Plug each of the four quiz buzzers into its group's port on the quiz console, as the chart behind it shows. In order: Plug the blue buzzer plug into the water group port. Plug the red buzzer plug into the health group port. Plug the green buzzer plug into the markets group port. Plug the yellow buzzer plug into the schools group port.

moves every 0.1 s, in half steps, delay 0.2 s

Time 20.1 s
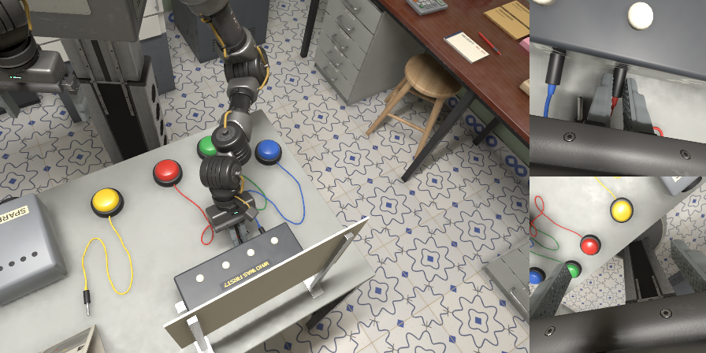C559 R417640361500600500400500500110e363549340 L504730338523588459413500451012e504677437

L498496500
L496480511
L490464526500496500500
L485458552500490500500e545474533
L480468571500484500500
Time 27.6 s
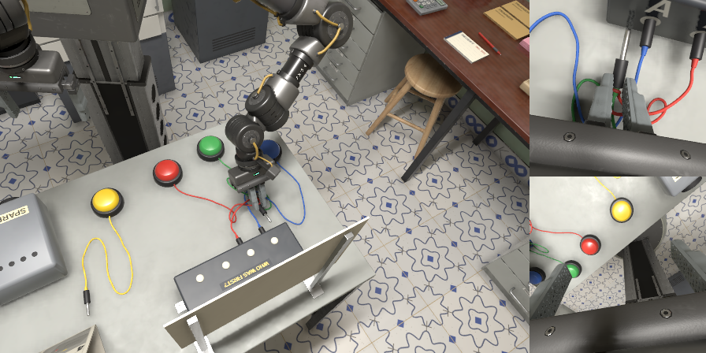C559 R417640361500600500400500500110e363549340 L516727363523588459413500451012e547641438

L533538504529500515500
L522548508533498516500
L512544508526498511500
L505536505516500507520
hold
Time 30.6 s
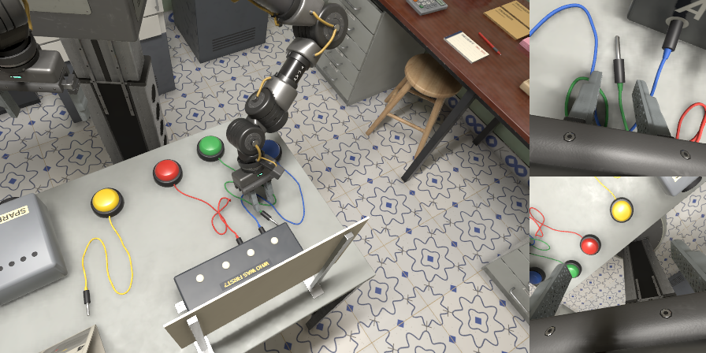C559 R417640362500600500400500500110e363549340 L519731365528588463421500439035e545644440

L506524491
L506520491500492500500
L507514493
L503512495
hold
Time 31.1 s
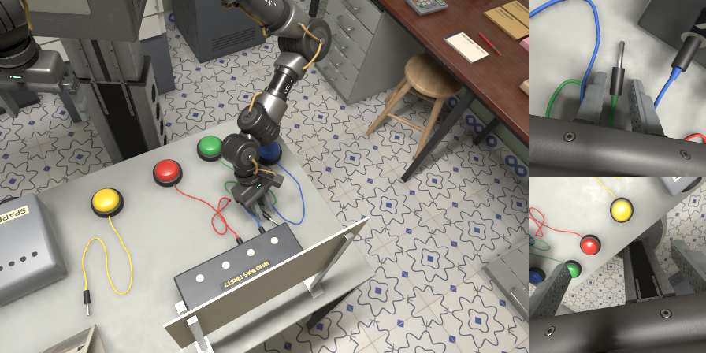C559 R417640361500600500400500500110e363549340 L521737362535588468432500427026e537653439

hold
hold
L500500500500500500474
hold
hold
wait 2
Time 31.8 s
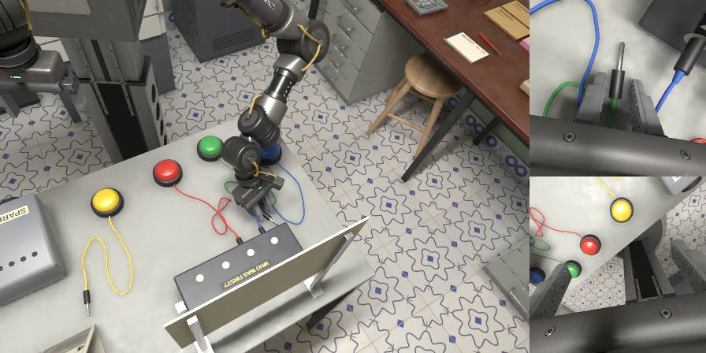C559 R417640361500600500400500500110e363549340 L521738362535588468432500427021e537654439

hold
L498496500
L496478503
L495458505e512484510
L484434503500506500500e507486517
L467422496500510500500e485510527
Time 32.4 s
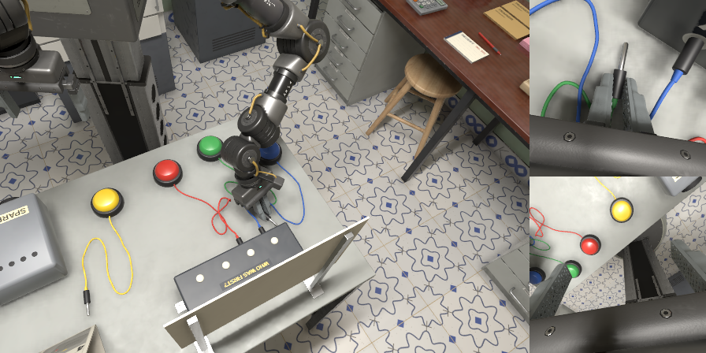C559 R417640361500600500400500500110e363549340 L521738362535588468432500427012e537654439

L438430481500516500500
L415452467500520500500
L398476451500524500500
L394492444500526500500
L394502440500526500500
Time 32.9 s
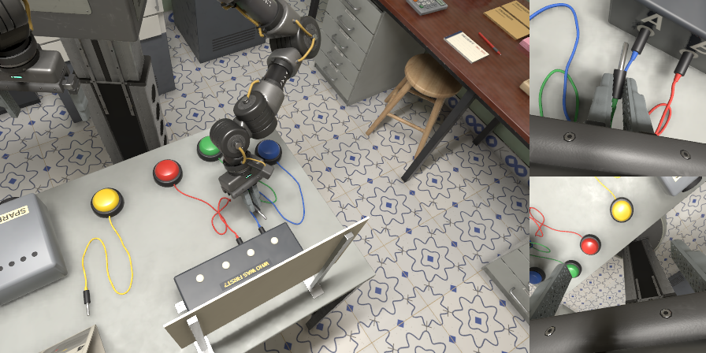C559 R417640362500600500400500500110e363549340 L513723360532588465426500432012e531659443

L398508439500522500500
L401510437500518500500
L405514434500512502500
L415522436500506502500
L428530440
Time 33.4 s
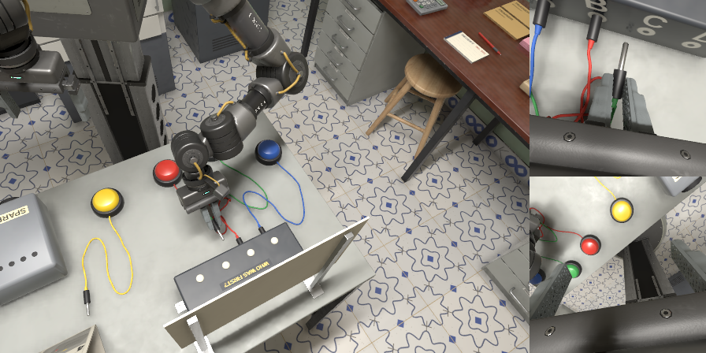C559 R417640361500600500400500500110e363549340 L486722344525588459414501449012e524667422

L455534453
L477536472
L492524489
L500510498
hold
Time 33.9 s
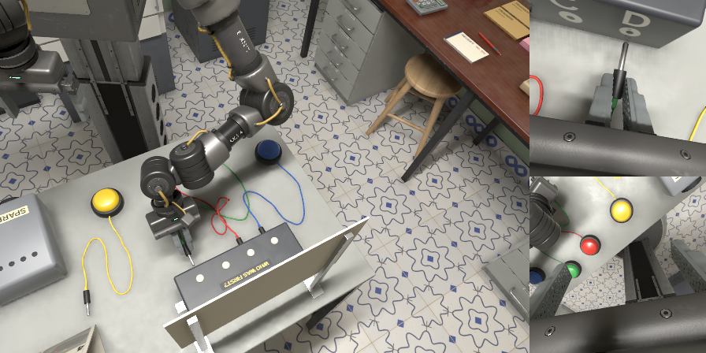C559 R417640361500600500400500500110e363549340 L471729331523588459413500451012e516670403

hold
hold
hold
L503500493
L506500487502500500500
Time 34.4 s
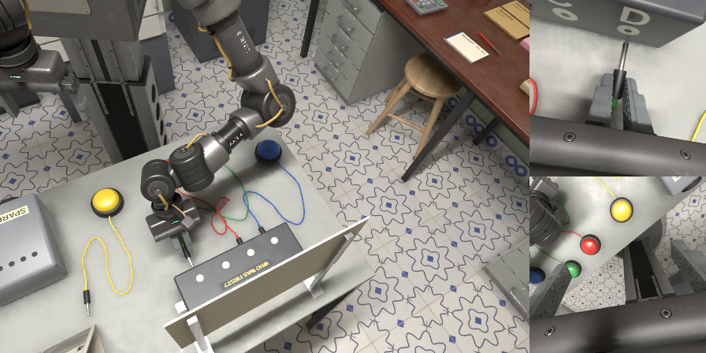C559 R417640362500600500400500500110e363549340 L471730331523588459413500451012e517669402

L509500482
L509498482
L512498476
L515498471e496498487
L516500467e500496480
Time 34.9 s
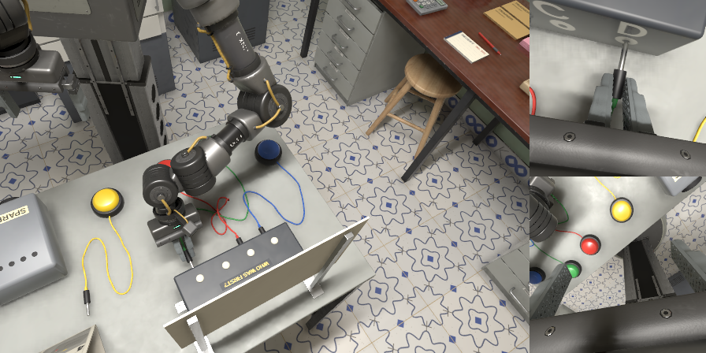C559 R417640362500600500400500500110e363549340 L472730328523589460413501451012e515671402

L518498464e499496482
L515498471
L515498469
hold
hold
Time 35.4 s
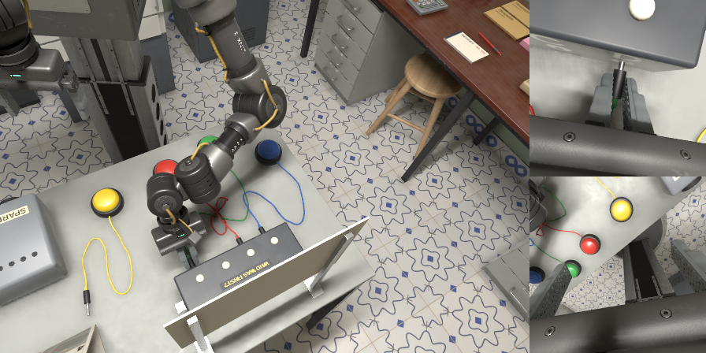C559 R417640362500600500400500499110e363549340 L475730323523589461413501451012e512672401

L501498496
L497498505
L495498505
hold
L495498505
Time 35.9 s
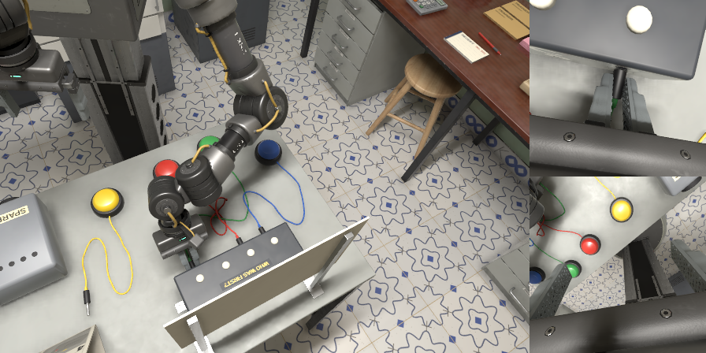C559 R417640362500600500400500500110e363549340 L476730322523589460413501451012e513671400

hold
hold
L496500503500502500514
L498500500500502500524
hold
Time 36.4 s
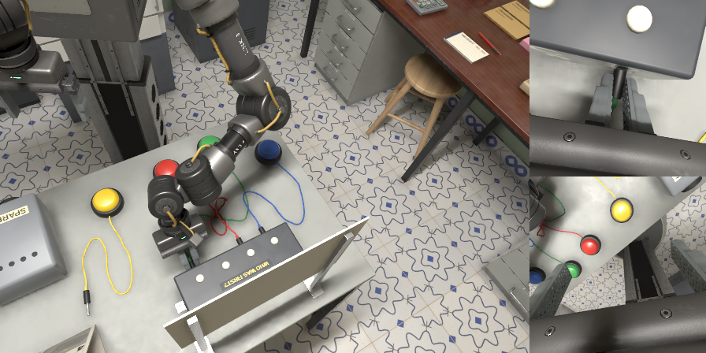C559 R417640361500600500400500500110e363549340 L476730322523588459413501451012e514670399

hold
L500500500
L498496500
L487478506
L469460510500500502500
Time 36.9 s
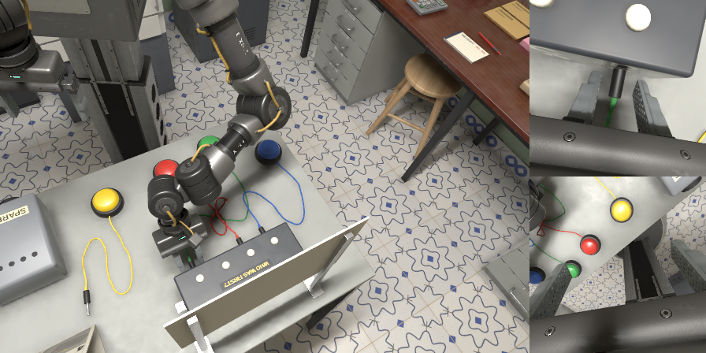C559 R417640362500600500400500500110e363549340 L476730322523588459412501452036e514670399

L439458501504502501500
L410470486507504503500
L389486471509506503500
L383498462511506504500
L381504461513508506500
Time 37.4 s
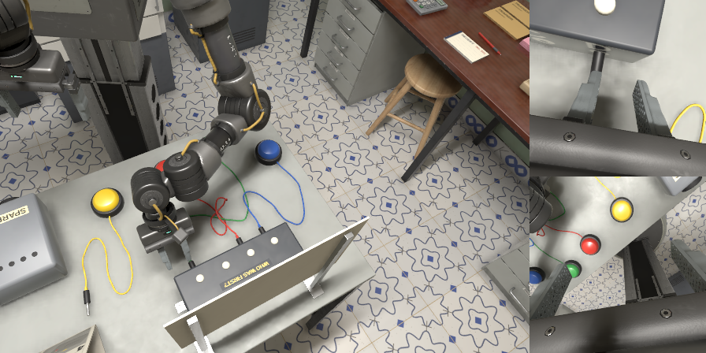C559 R417640362500600500400500500110e363549340 L466723322521590461412500453036e500677402

L383504462513508506500
L380502465513508506500
L382502464513508506500
L388506465511508506500
L401512467509508506500
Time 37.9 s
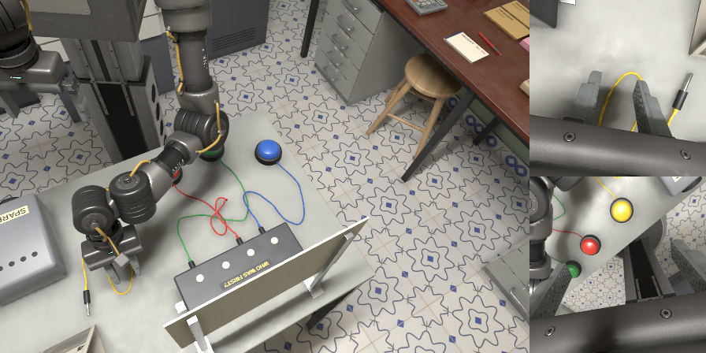C559 R417640361500600500400500500110e363549340 L438724313515594469409501458036e476678388

L422516475507506505500
L446516483e464476460
L472510491
hold
hold
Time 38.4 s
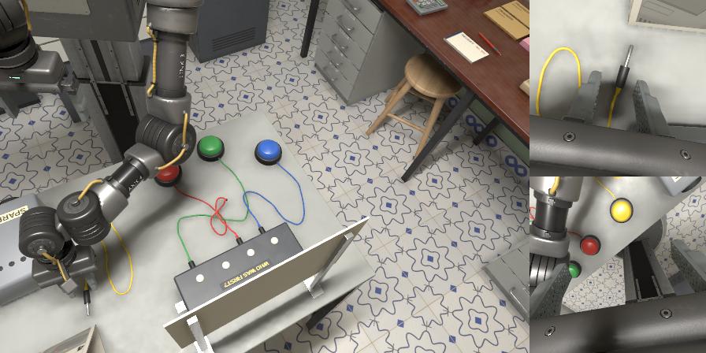C559 R417640361500600500400500500110e363549340 L417726306510596476407501463036e461672375

hold
L502520502504504501496
L502538502507508503500
L502550500509510504500
L502548500507508505500
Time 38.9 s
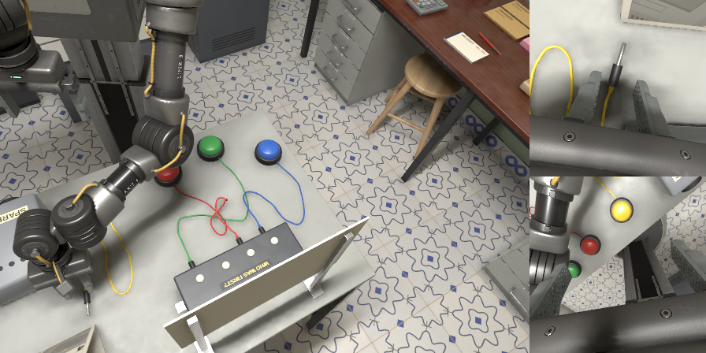C559 R417640362500600500400500500110e363549340 L415728305510597476407500464033e460671373

L500540500
L500528502
L498514500
hold
hold
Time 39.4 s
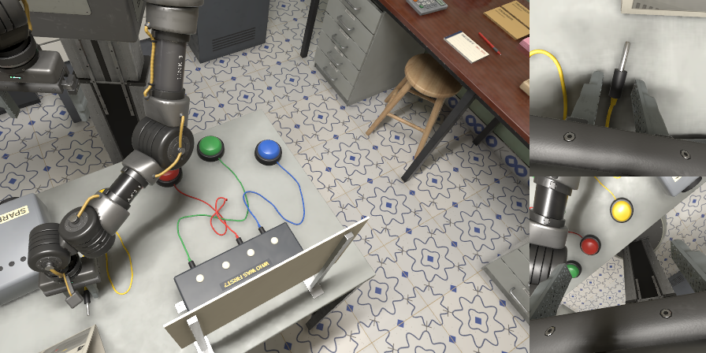C559 R417640361500600500400500500110e363549340 L415738305506598481405500469032e460670371

L500500500500500500468
hold
hold
hold
L500496502
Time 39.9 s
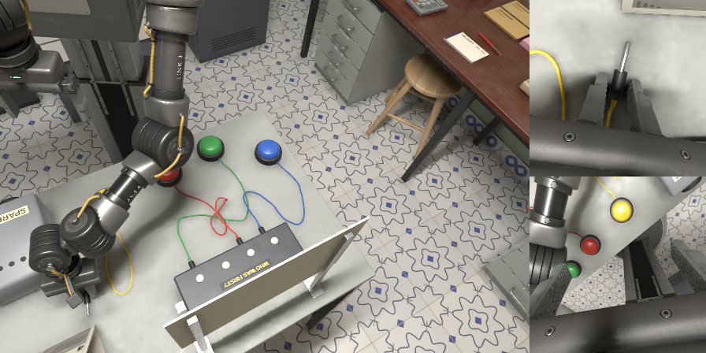C559 R417640361500600500400500500110e363549340 L415739305506598481405500469023e460670371

L503478504
L507456507
L522432518
L541424533500498500500
L568440551500494500500
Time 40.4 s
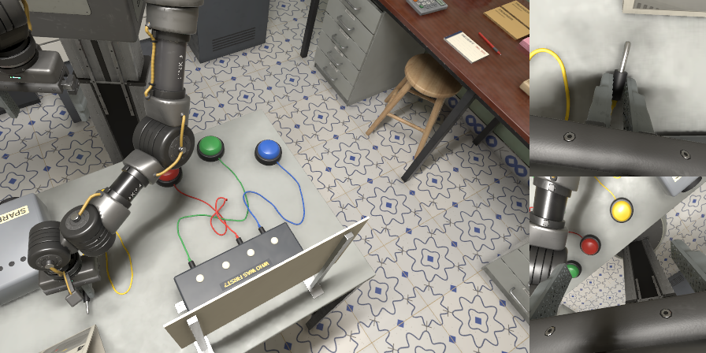C559 R417640361500600500400500500110e363549340 L415735306506598480405499469012e461671373

L587466564502492498500
L600488571502492498500
L606496570502490498500
L611502561502490498500
L613502553500488498500e508516576
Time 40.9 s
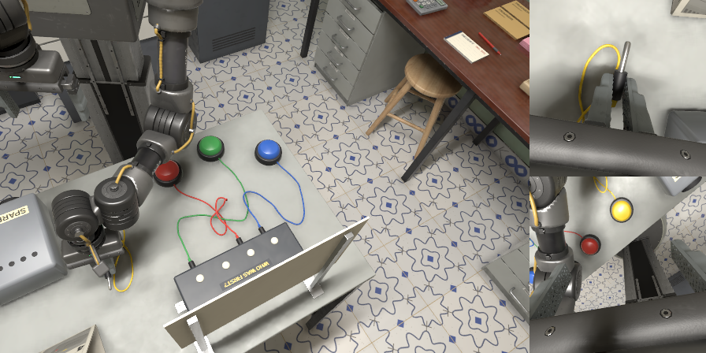C559 R417640362500600500400500500110e363549340 L429723316506598481406499466012e461680393

L616502546500490498500e504510564
L617502542500490498500
L619502537502490498500
L619504537502490500500
L610516533500490500500
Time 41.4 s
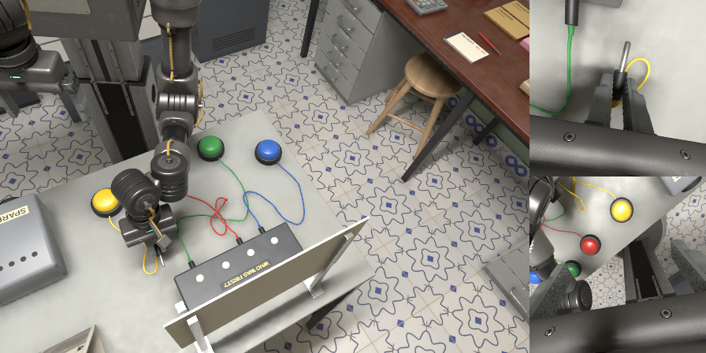C559 R417640361500600500400500500110e363549340 L455723330508598481409499458012e463684411

L595528532500492498500
L571536522
L545534514
L521524506
hold
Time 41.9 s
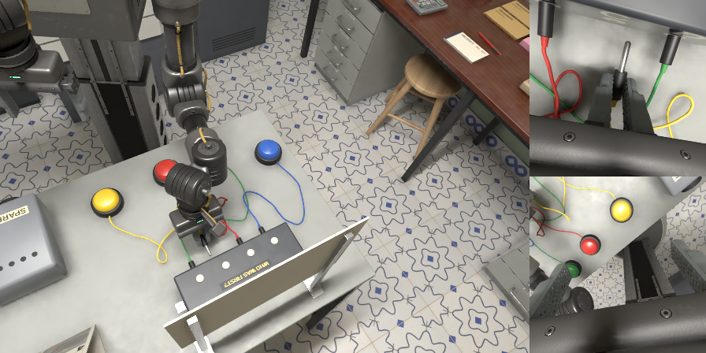C559 R417640361500600500400500500110e363549340 L481727338510598482413500451012e466685419

hold
hold
hold
L505498493
L507498484498500500500
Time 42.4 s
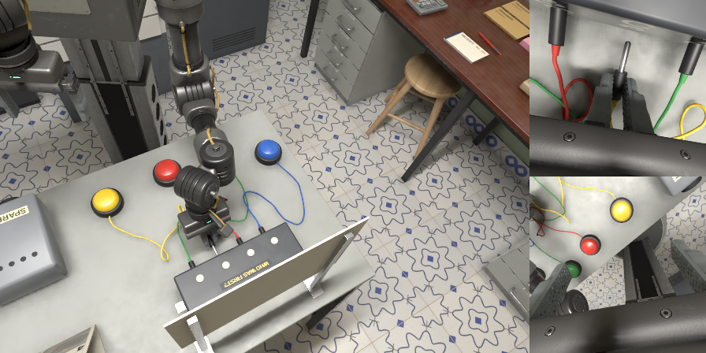C559 R417640361500600500400500500110e363549340 L485731339510598482413500451012e470685421

L511498480
L510500478
L512500476
L515500471
L517498469
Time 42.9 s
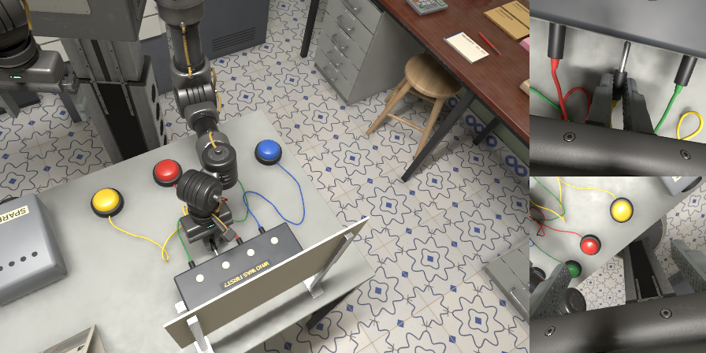C559 R417640361500600500400500500110e363549340 L487731336510598481413500451012e472685418

L518498466
L515498469
L515500471
L511498480
L508498486496500499500
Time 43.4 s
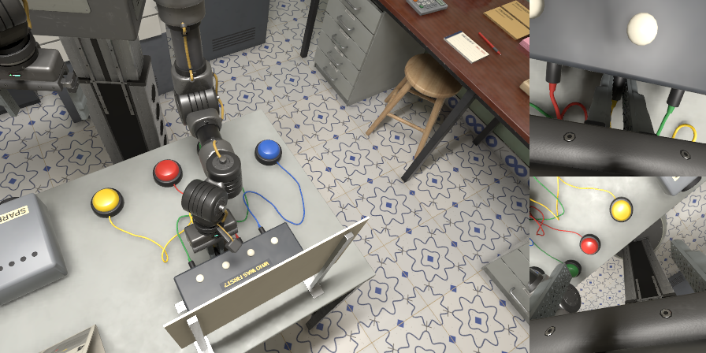C559 R416640362500600500400500499110e363549340 L490731331510598483413500451012e474684411

L503498493
L498498502
hold
L496498503
hold
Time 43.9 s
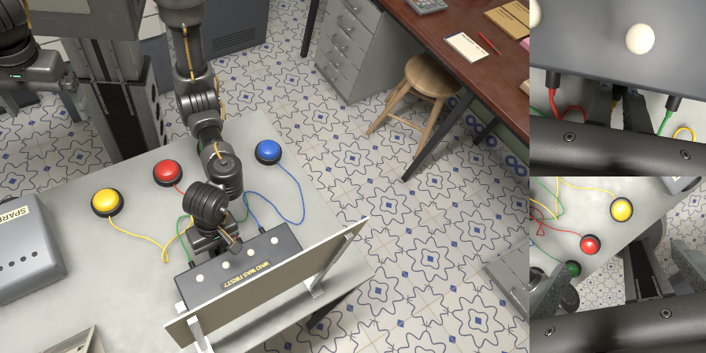C559 R417640362500600500400500500110e363549340 L490731330510598482413500451012e474684411

hold
hold
L498498500500500500513
L500498498500500500523
hold
hold
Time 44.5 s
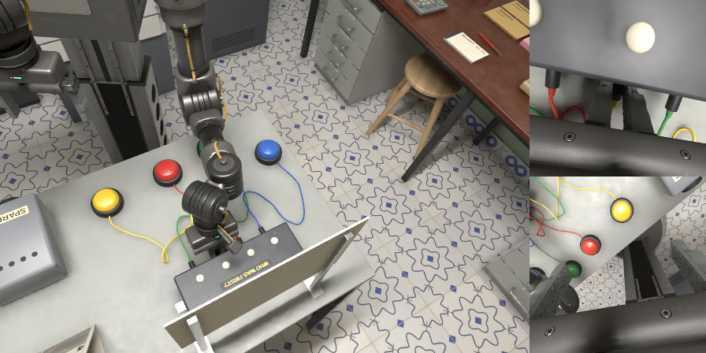C559 R417640361500600500400500500110e363549340 L490731330510598482413500451012e475684412

hold
L498496502
L496476511498500498500
L492452522493500495500
L494428536484500491500e442504537
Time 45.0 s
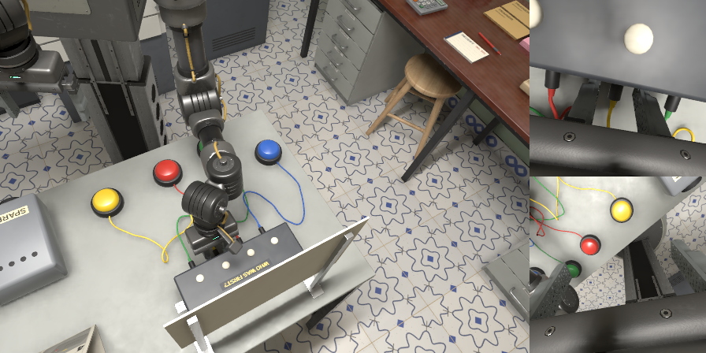C559 R417640361500600500400500500110e363549340 L490731330510598481413500451035e475684412

L498412545477500488524e445504557
L505408552471500485500e463502574
L507412552470500483500e486498580
L508428543475500486500e498496565
L506446531484500491500
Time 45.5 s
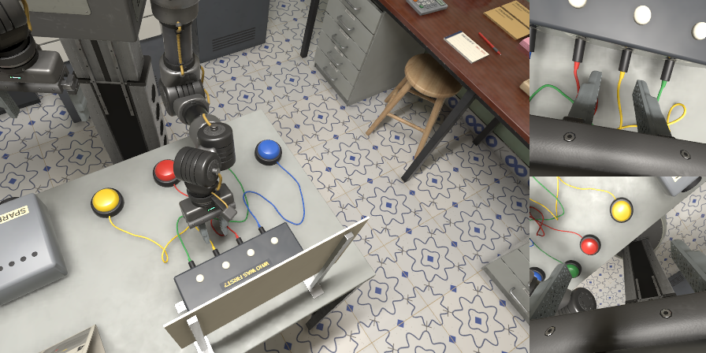C559 R417640361500600500400500500110e363549340 L489716337516594470413500451036e463685422

L505470515491500496500
hold
L500498500
hold
hold
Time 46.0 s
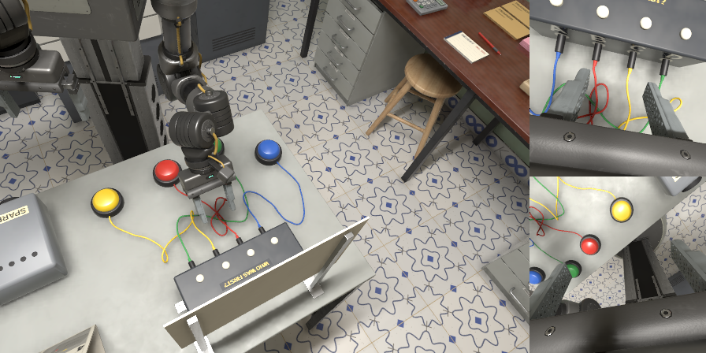C559 R417640362500600500400500500110e363549340 L491703345524587456413499451059e461684432

hold
hold
hold
hold
hold
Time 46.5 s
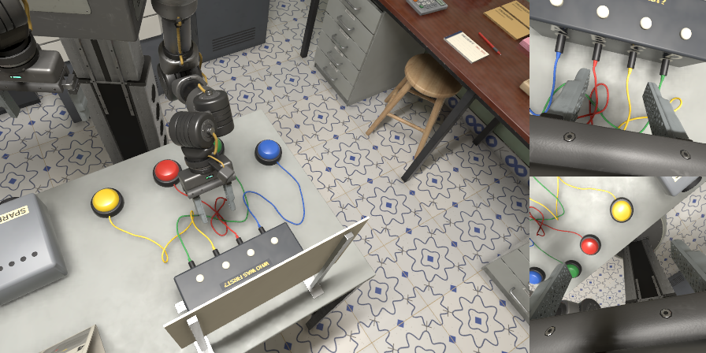C559 R417640362500600500400500500110e363549340 L491703345524587456413499451059e461684432

hold
L500500500
hold
hold
hold
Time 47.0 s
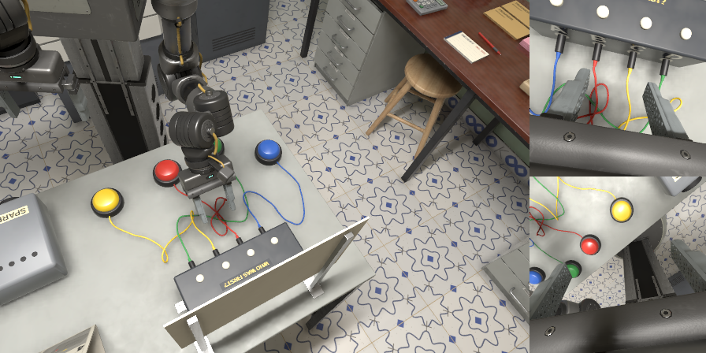C559 R417640362500600500400500500110e363549340 L491703345524587456413500451059e461684432

hold
hold
hold
hold
hold
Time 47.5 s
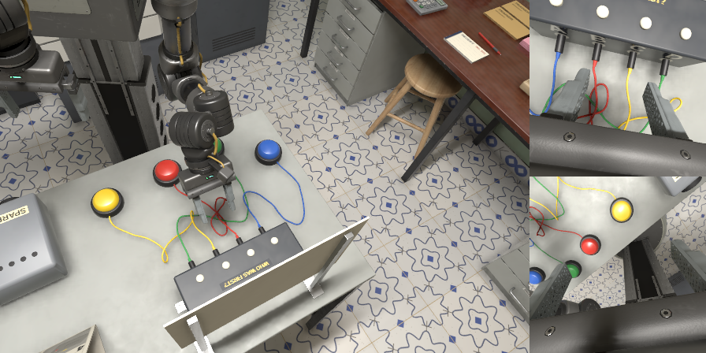C559 R417640361500600500400500500110e363549340 L491703345524587456413500451059e461684432

done
